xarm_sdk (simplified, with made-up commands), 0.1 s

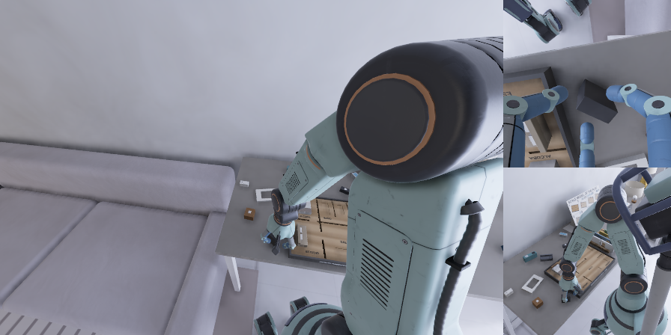R 272 -9 59, 1 0 -100, 93 36 1, 53, tips 0 -34 146, 30 17 147, -30 18 146. Base. Camera 50 181 692, 67 -26 -69, -36 -93 0
arm.set_servo_cartesian([272.4, -9.0, 59.1, 179.6, 0.1, 111.1])
arm.set_gripper_position(317)
arm.move_thumb(0.0, -34.0, 146.5)
arm.move_index(29.9, 17.0, 146.5)
arm.move_middle(-30.3, 17.7, 146.4)
base.move(0.0, 0.0, 0.0)

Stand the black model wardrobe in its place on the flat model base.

arm.set_servo_cartesian([272.5, -8.8, 47.2, 179.5, 0.1, 111.1])
arm.set_gripper_position(267)
arm.move_thumb(0.0, -29.0, 146.5)
arm.move_index(26.0, 15.0, 146.5)
arm.move_middle(-26.3, 15.7, 146.4)
